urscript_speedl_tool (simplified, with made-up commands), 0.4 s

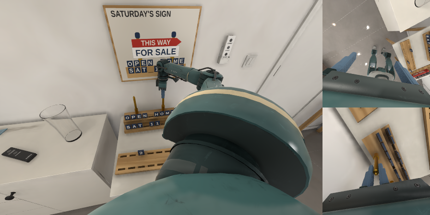R 13 436 649, 1 100 0, -10 0 -99, 14. L -387 108 -36, 0 100 0, 53 0 85, 110. Base. Head -58 40. Camera 649, 0 64 77, 100 0 0

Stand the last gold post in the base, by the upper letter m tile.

right: speedl(in_tool([0.000, 0.000, 0.005, 0.01, 0.00, -0.52]), a=5)
right: rq_move(188)
left: speedl(in_tool([0.000, 0.000, 0.000, 0.00, 0.00, 0.00]), a=5)
left: rq_move(0)
set_base([0.000, 0.000, 0.000])
set_head([0.00, 0.00])
